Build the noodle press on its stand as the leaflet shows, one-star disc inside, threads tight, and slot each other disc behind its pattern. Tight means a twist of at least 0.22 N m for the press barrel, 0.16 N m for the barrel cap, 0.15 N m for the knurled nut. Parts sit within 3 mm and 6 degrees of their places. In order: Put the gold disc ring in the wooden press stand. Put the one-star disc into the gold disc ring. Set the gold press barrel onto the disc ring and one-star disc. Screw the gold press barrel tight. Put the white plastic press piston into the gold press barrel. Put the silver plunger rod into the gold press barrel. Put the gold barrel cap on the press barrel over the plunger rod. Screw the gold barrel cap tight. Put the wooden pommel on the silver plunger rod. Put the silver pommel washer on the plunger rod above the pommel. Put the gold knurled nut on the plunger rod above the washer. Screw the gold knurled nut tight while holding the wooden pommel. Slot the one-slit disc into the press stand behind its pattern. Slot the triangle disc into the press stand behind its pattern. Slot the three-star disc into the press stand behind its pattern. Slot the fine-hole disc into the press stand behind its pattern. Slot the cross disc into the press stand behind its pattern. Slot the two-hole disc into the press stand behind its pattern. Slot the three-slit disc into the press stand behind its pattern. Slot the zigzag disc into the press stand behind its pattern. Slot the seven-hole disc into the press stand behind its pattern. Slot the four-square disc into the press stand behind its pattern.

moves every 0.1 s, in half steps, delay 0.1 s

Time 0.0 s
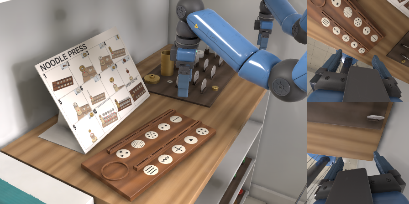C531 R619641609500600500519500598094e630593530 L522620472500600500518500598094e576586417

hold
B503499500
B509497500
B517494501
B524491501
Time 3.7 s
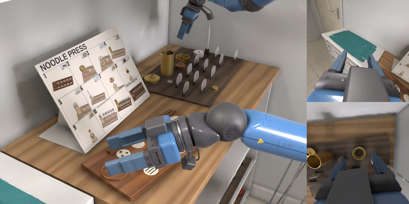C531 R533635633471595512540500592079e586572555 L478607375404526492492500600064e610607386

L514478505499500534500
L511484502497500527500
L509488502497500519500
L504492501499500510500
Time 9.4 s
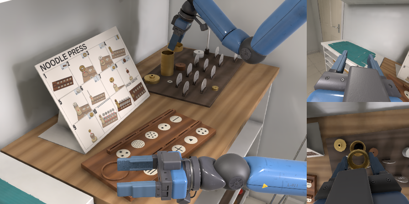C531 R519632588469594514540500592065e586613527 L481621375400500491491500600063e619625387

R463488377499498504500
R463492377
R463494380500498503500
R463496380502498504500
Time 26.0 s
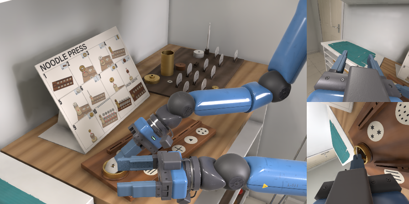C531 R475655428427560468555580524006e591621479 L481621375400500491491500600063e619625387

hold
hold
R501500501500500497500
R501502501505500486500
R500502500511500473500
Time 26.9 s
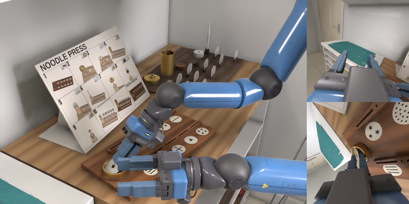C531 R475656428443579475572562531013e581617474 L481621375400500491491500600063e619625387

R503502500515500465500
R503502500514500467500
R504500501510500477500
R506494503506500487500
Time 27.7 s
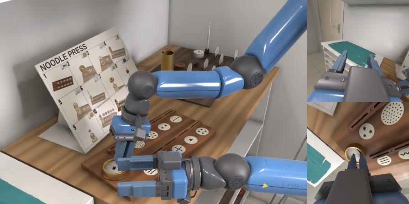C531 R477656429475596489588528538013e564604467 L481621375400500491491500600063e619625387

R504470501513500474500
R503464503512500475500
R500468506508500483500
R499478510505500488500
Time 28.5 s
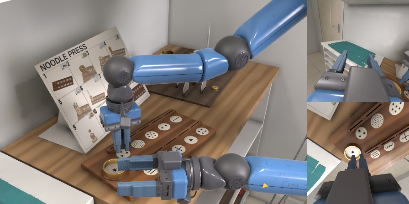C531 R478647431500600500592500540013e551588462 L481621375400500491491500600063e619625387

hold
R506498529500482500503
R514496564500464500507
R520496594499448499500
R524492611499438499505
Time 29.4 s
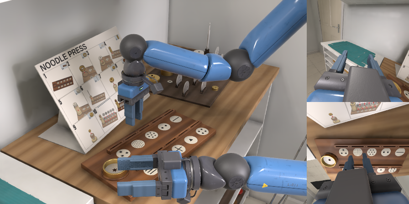C531 R485644466499600499545501589029e561604479 L481621376400500491491500600063e619625387

R524492619503432508500
R523492621505432510505
R524494622508432510500
R526492621510432507505
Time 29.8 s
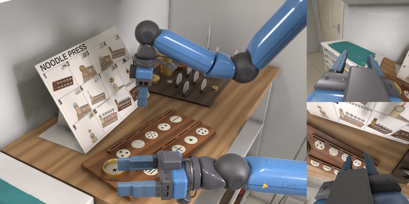C531 R490642492492600499495500600039e569611490 L481621375400500491491500600063e619625387

R524492619512432505500
R523492621513432504504
R526492621514432502500
R526492621514432499505
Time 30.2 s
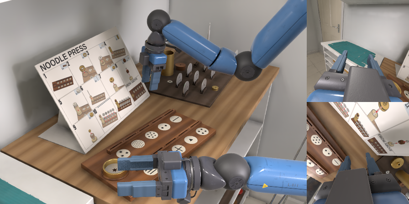C531 R496641518488599502446491584048e574614500 L481621375400500491491500600063e619625387

R526492621513432495500
R527490619513432495505
R527490619511432494500
R527490619508432491504
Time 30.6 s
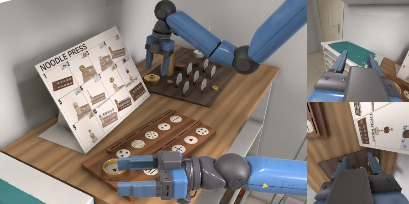C531 R502639545488599505412488545058e575613510 L481621375400500491491500600063e619625387

R528492618507432490500
R528492618505432488505
R528492618502432489500
R528490615499432489504
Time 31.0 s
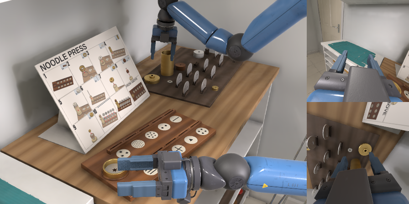C531 R508637571494600504400495495067e573607523 L481621375400500491491500600063e619625387

R526490605498436490500
R521494592498446493500
R514506559500464497500
R507516528500482500500
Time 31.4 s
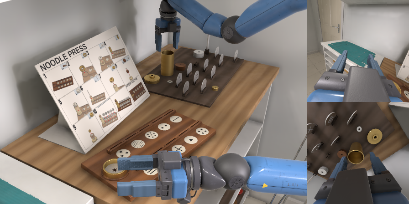C531 R514636593500600500412500453071e570596538 L481621376400500491491500600063e619625387

R502514507
R499504501
hold
hold
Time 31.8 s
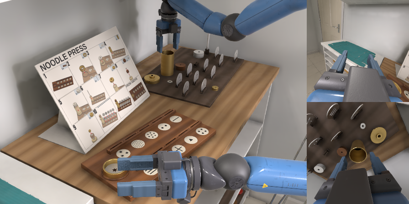C531 R514639595500600500414500449071e570595540 L481621375400500491491500600063e619625387

hold
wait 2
R501510499
R501520499
R499528499
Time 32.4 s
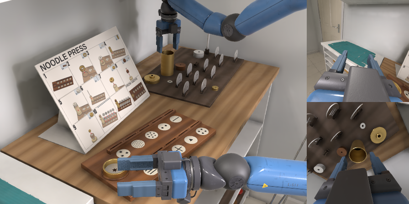C531 R514640595500600500414500449071e570595540 L481621375400500491491500600063e619625387

R499532499
R501532499
R501528499
R500516500
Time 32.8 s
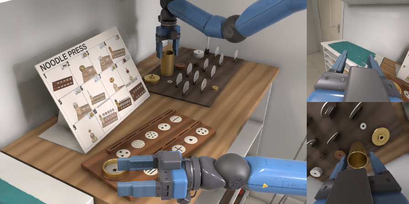C531 R514646594500600500414500449071e571596539 L481621375400500491491500600063e619625387

R500504500
hold
R500498500500500500474
hold
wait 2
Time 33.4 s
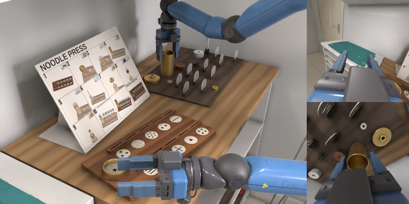C531 R514648594500600500414500449071e571596539 L481621375400500491491500600063e619625387

hold
hold
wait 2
R500476494
R499454483
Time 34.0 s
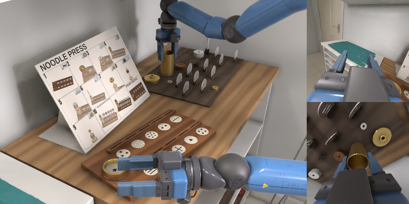C531 R514648594500600500414500449058e571596539 L481621375400500491491500600063e619625387

R496454453502498504500
R492468420503498508500
R491480394505496510500
R490488383505496513500
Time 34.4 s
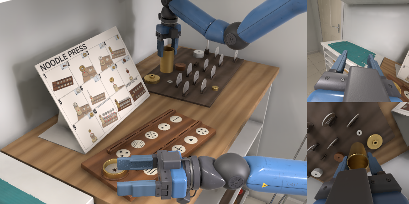C531 R513641585497600501414498448058e573602532 L481621376400500491491500600063e619625387

R489494379504498514500
R486496379504498514500
R486496379502496513500
R487496377499496513500
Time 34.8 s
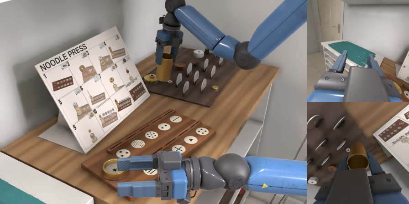C531 R510639559487599505416491446058e580614517 L481621375400500491491500600063e619625387

R486494376496496510500
R484494378495496506500
R480494379494496503500
R477494379493496505500
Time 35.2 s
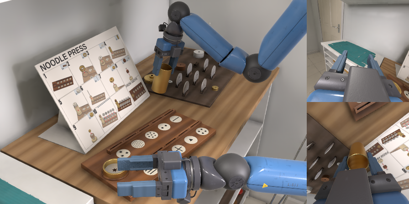C531 R507638532479598503419485444058e585619505 L481621375400500491491500600063e619625387

R474496379493496505500
R473496378494496503500
R472494380494498497500
R470494381494498495500
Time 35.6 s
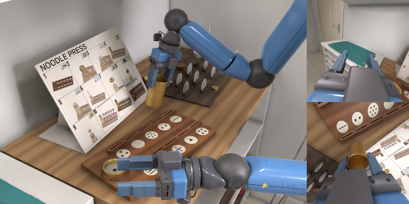C531 R502638506477597499421481442058e584620496 L481621375400500491491500600063e619625387

R466494383494496495500
R463494383496496496500
R462494384497498494500
R462492384500498492500
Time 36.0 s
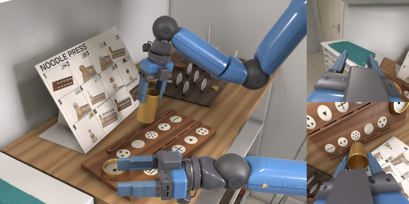C531 R495637483481598495421482442058e577616488 L481621375400500491491500600063e619625387

R459492384500496494500
R456492385500496497500
R455494386
R456492387497498503500
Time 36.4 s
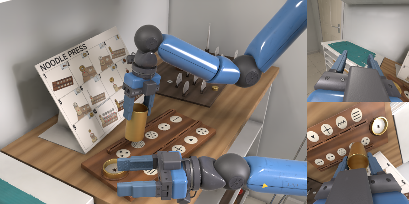C531 R486637455487599495421486440058e566608477 L481621375400500491491500600063e619625387

R460492396497498506500
R465494411499498504500
R477504442
R489514471499498501500
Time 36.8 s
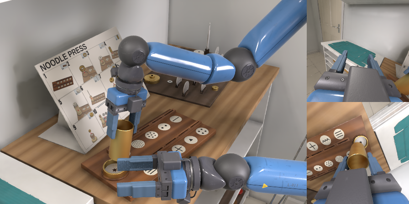C531 R477636432485599494422485439058e557597465 L481621375400500491491500600063e619625387

R495512493
R500502500499500501500
hold
hold
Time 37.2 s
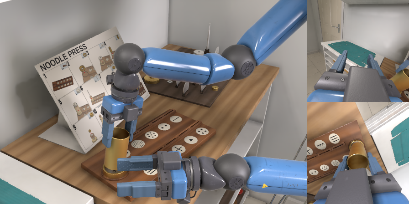C531 R475639429484599493423484438058e557595464 L481621375400500491491500600063e619625387

hold
hold
hold
hold
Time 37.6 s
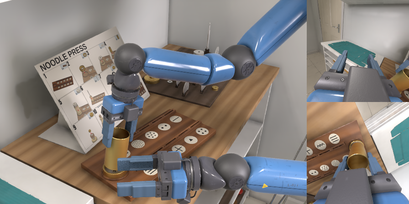C531 R475639428484599493423484438058e557595464 L481621375400500491491500600063e619625387

hold
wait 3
R501498501501494501500
R500502503501486501500
R500506503503472503500
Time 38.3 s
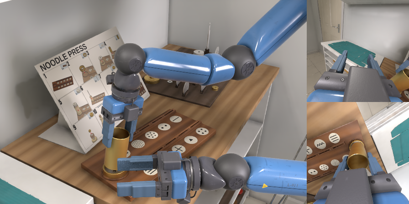C531 R475639429484599493425484436058e557596464 L481621375400500491491500600063e619625387

R501506501507458504500
R503504500509448502500
R503502500510444501500
R500500500511444497500
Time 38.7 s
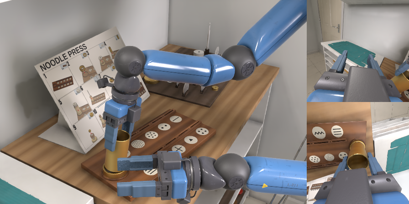C531 R475641429485599493451487414058e557596464 L481621375400500491491500600063e619625387

R499502499511444491500
R496500499511450488500
R496500499511460488500
R496498499508466491500
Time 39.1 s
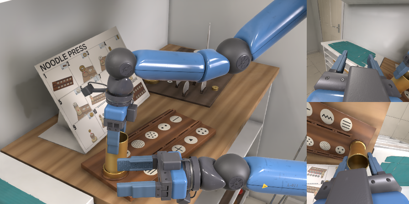C531 R474642428493600496488496401058e553590462 L481621375400500491491500600063e619625387

R496500499507468493500
R496502499505472494500
R496502499504476496500
R497500500501486499500
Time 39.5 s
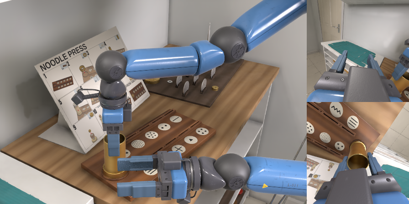C531 R473643427499600500511500401058e547581460 L481621375400500491491500600063e619625387

hold
R501498501500500500500
hold
R501500501501508499500
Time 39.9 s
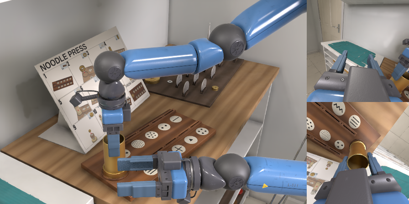C531 R473643427499600500515500401058e547579459 L481621375400500491491500600063e619625387

R500500503501550499500
R500500503500594500500
R500500503500614500500
R501500501500616500500
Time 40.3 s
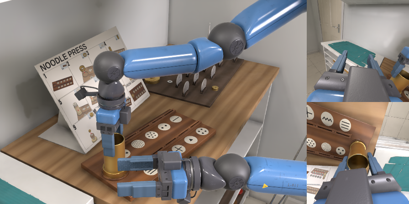C531 R473643428500600500478500402058e546579459 L481621375400500491491500600063e619625387

R501500501500616500500
R501500501500618500500
R501500501500618500500
R501500501500618500500
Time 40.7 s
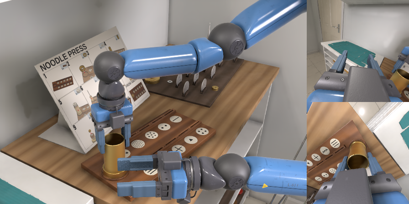C531 R473643428500600500406500466058e546579459 L481621375400500491491500600063e619625387

R501500501500618500500
R501500501500616500500
R501500501500616500500
R500500500500618500500
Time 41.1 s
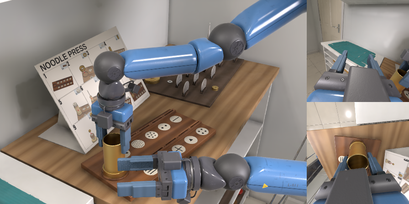C531 R473643428500600500414500551058e546579459 L481621375400500491491500600063e619625387

R500500500500618500500
R500500500500616500500
R500500500500618500500
R500500500500618500500
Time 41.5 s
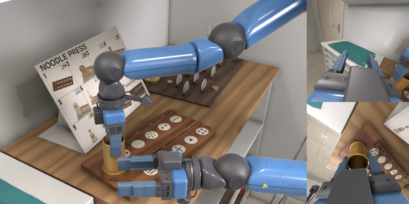C531 R473643427500600500486500599058e546579459 L481621375400500491491500600063e619625387

R500500500500618500500
R500500500500616500500
R500500500500616500500
R500500500500618500500
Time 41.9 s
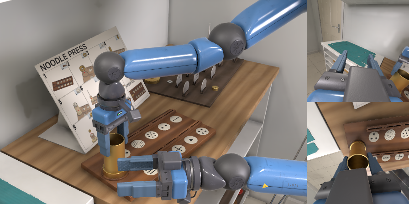C531 R473643427500600500568500573058e546579459 L481621375400500491491500600063e619625387

R500500500500618500500
R499500501500618500500
R499500501500618500500
R500500503500616500500
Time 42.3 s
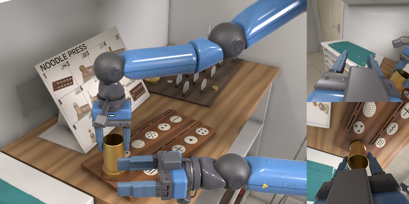C531 R473643427500600500600500503058e546578459 L481621375400500491491500600063e619625387

R500500503500616500500
R500500503500610500500
R501500501500568500500
R500500500500524500500
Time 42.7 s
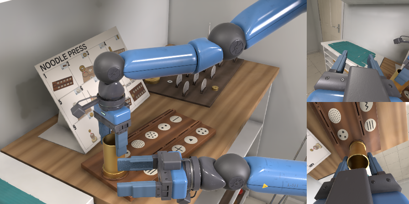C531 R473643427500600500562500422058e546579459 L481621375400500491491500600063e619625387

hold
hold
R500498500
hold
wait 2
